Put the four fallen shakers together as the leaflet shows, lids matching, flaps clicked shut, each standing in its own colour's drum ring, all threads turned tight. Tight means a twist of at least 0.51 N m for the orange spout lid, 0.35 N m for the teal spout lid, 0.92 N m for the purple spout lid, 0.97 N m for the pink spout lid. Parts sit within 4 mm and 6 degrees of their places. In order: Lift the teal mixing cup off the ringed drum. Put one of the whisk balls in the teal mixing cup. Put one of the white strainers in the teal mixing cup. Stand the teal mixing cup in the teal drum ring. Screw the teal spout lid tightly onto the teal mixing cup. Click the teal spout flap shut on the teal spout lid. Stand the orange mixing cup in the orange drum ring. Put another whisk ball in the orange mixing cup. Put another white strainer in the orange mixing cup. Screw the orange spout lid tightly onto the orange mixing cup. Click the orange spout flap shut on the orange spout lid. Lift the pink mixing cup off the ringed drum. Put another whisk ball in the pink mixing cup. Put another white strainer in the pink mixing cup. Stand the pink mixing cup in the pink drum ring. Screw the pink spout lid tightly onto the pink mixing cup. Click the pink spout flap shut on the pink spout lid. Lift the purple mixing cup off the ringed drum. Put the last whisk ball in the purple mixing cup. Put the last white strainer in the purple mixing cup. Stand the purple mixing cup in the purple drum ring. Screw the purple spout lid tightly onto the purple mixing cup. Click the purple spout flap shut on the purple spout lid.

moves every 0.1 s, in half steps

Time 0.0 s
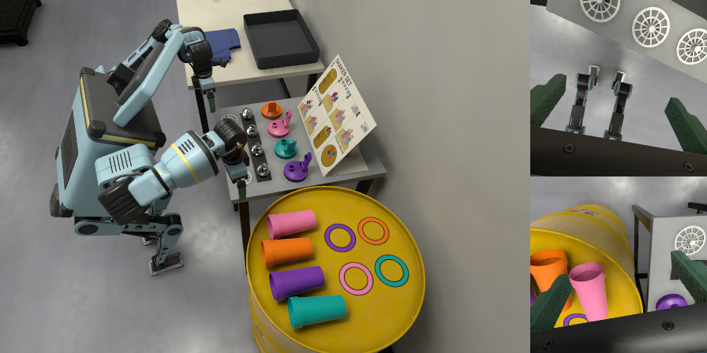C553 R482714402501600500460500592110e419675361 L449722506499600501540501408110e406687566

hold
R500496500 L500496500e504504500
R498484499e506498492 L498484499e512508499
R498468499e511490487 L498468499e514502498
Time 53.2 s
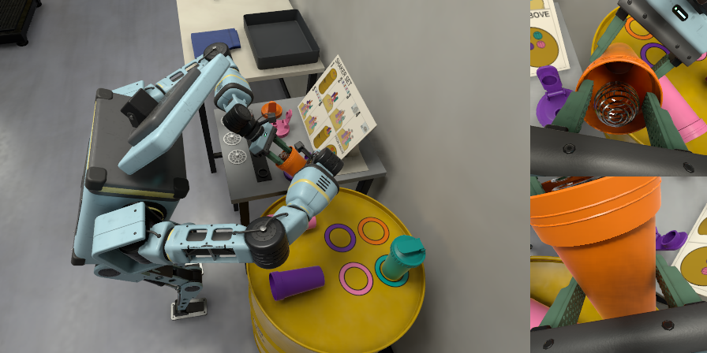C553 R538732429477584550552467579071e507683337 L524720433575562477470500405058e462683519

L505504498500500500500
hold
L497498501
L481486506
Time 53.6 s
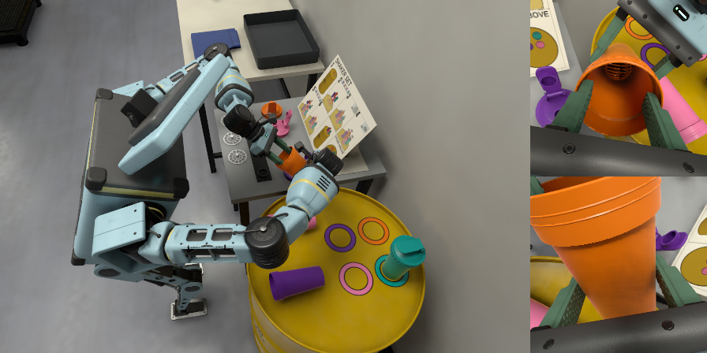C553 R538732429477583550552467579071e507683337 L524719433575562477470500405055e463683519

L459474515500500500487e476478522
L436484535501498507500e461474534
R497500501502502501500 L419510556505496518500
R492504503507508508500 L416542570508490533500
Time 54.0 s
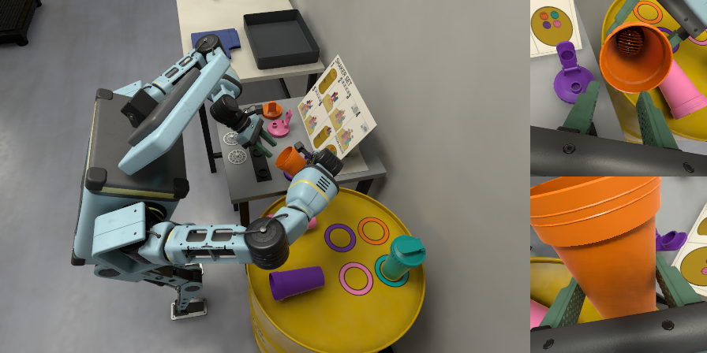C553 R537732429477583551553466578071e507683337 L509719442570568480472500404042e455679526

R486508506514516518500 L420566577511486546500
R479514507521526526500e500528460 L424578578512484553500
R471516510528534534500e496538445 L425584579513484555500
R468518511532538538500e494552439 L424586577510484556500
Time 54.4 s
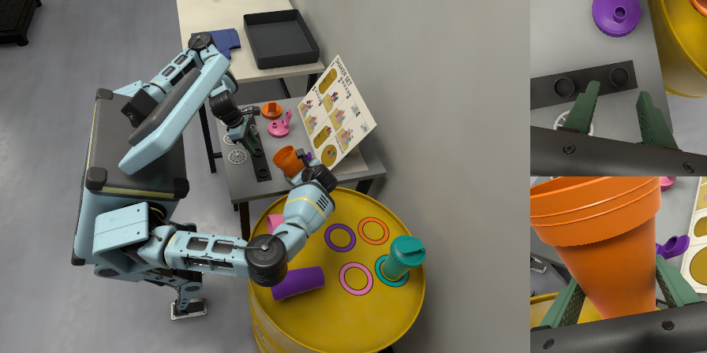C553 R532735431474567570575468558071e507689329 L493735459541591493484500401042e447682534

R467518513534540539500e489556437 L426586573508484557500
R468518511534540539500 L429590572506484556500
R471516510532538538500 L436592567504486551500
R471518510532538540500 L453584546503490535500e484536514
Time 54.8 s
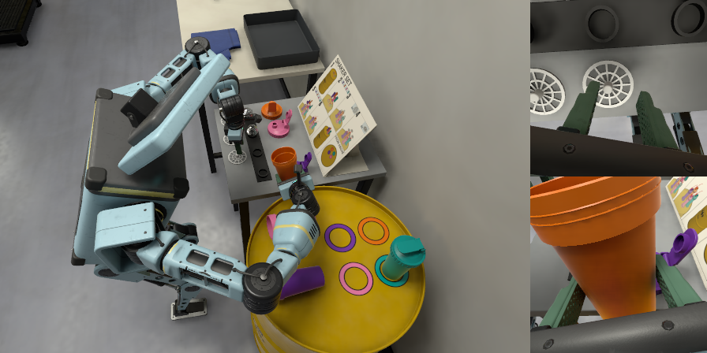C553 R525739434482540590595482526071e504702316 L478754473504600499495499400042e440690540

R473514509531536537500 L474570525503496517500
R480514504526530528500 L490540511
R486510502519522520500 L496514503
R492504503510512512500
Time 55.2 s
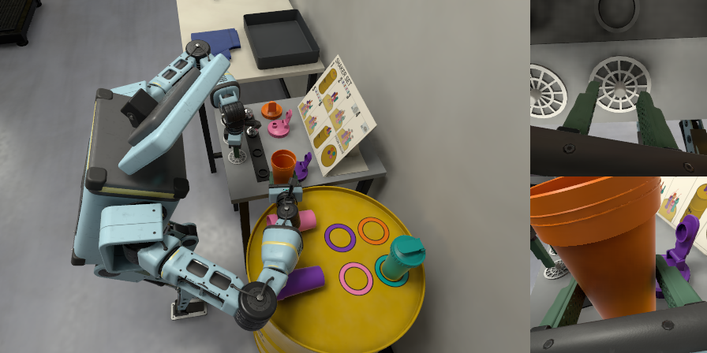C553 R521741435495522598600499505071e500715309 L476762475500600500495500400042e439694541

hold
R500500500
hold
hold
hold
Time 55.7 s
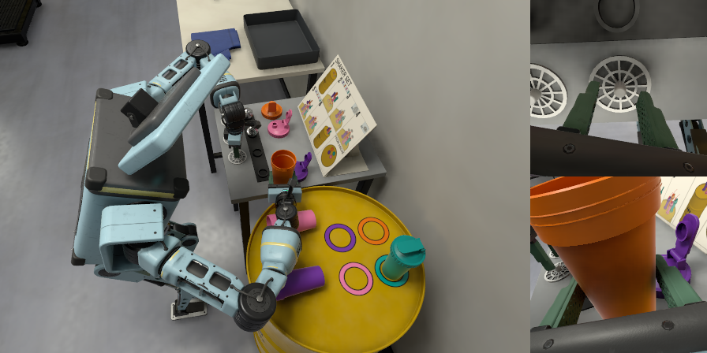C553 R521741435496521598600500504071e499716309 L476762475500600500495500400042e439694541

L499510497
L497522496
L496530498
L496528498500500500460
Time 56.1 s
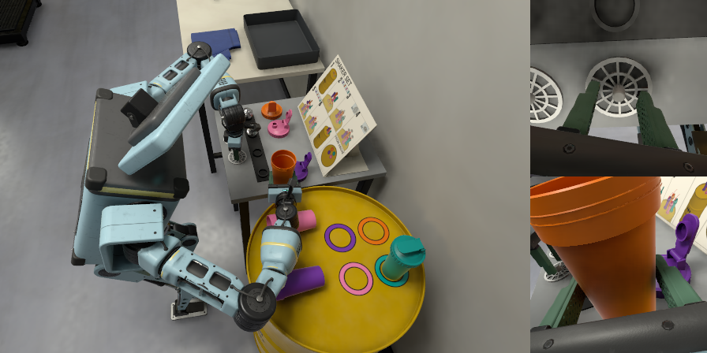C553 R521741435496521598600500504071e499716309 L476765475500600500495500400042e440696541

L498516499500498500460
L500504500500498500466
L500500500500500500500
hold
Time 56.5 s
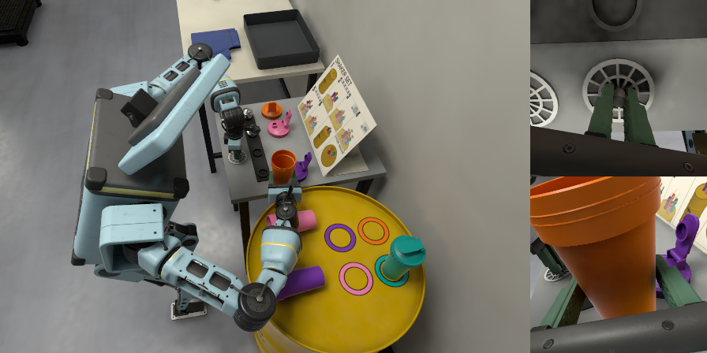C553 R521741435496521598600500504071e499716309 L476768475500600500496500400012e440697541

hold
L501494498
L504464495
L512428488e509460491
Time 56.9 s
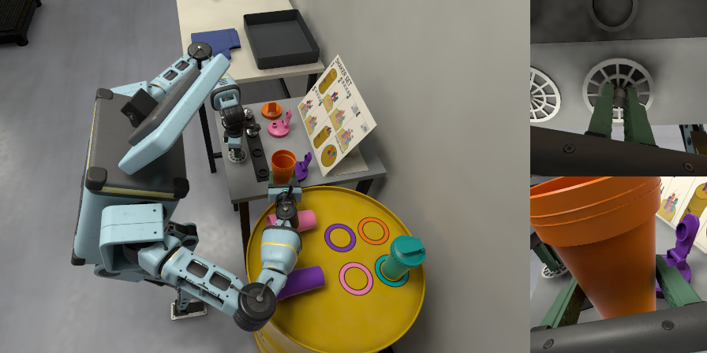C553 R521741435496521598600500504071e499716309 L476764474500600500496500400012e440696541

L531404473499500497500e522446482
L548392457499500493500e539442466
L560392447500500491500e547440454
L567396441500500491500
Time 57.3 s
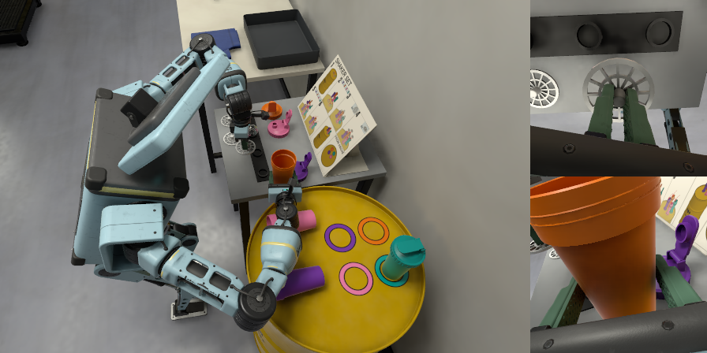C553 R521742435496521598600500505071e499716309 L487740465505600500496500400012e447683534

L568400440500500491500
L571398437499500488500
L572408435499500488500
L576412431499500488500e543448421
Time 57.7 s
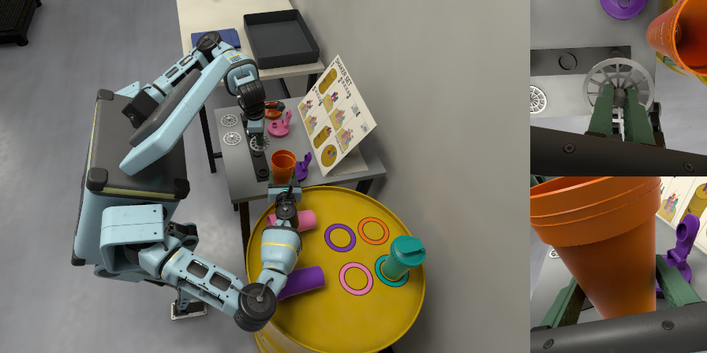C553 R521741435496521598600500504071e499717309 L503719451513599499496500400012e458673520

L584424425501500489500
L586444424501500489500
L577484433498500490500
L561512448498500490500
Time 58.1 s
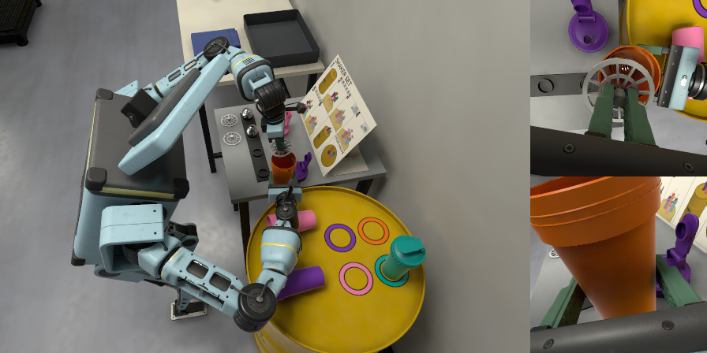C553 R521742435496521598600500504071e499716309 L518709437518598499496500400012e467667501

L534520472
hold
hold
L501502503
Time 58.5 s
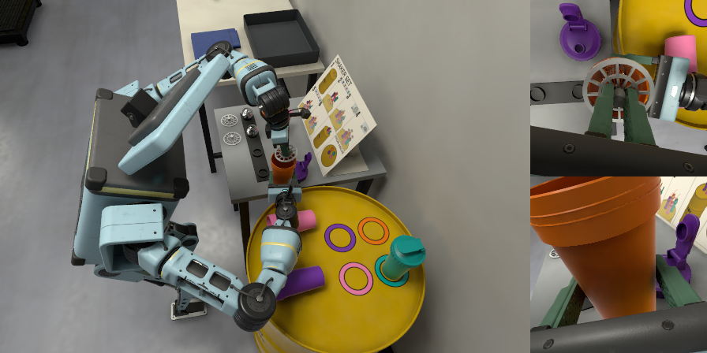C553 R521741435496521598600500504071e499716309 L522711433521598499496500400012e470668497

hold
L500504500
L496518500501500498500
L491532500502500496500
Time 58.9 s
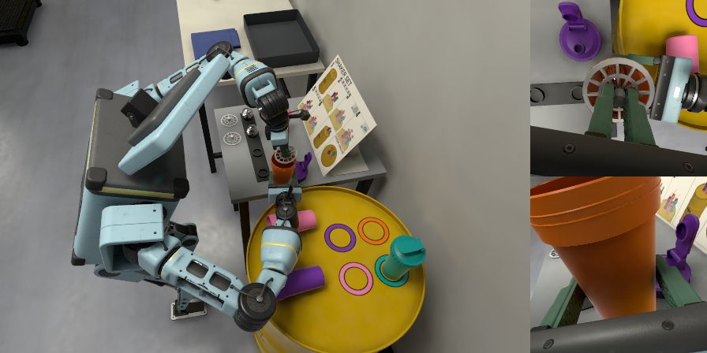C553 R521741435496521598600500504071e499716309 L522714433522598500496500400012e470669498

L491534500
L493526501502500501500
L496520500500500504500
L498520499500500509500
